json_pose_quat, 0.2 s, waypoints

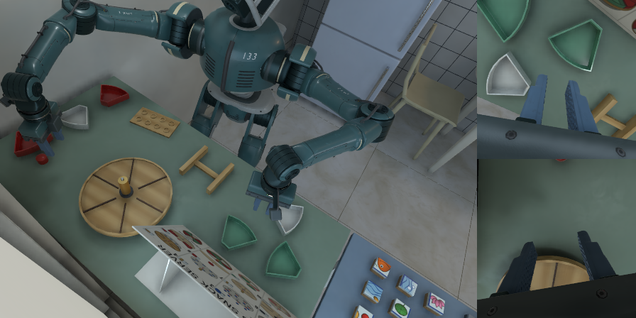R 570 -340 153, 1 0 -100, -95 -31 0, 50. L 500 277 180, 1 -1 -100, 11 -99 1, 24. Base. Camera 896 265 870, -59 -12 -79, -38 91 14
{"right": {"position": [0.570, -0.340, 0.153], "rotation": [0.001, -0.808, 0.589, -0.003], "gripper": 0.050}, "left": {"position": [0.500, 0.277, 0.180], "rotation": [0.004, 0.999, 0.053, 0.003], "gripper": 0.024}, "base": [0.000, 0.000, 0.000]}

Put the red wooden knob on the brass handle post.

{"right": {"position": [0.570, -0.404, 0.140], "rotation": [-0.002, -0.808, 0.589, -0.004]}, "left": {"position": [0.500, 0.277, 0.181]}}
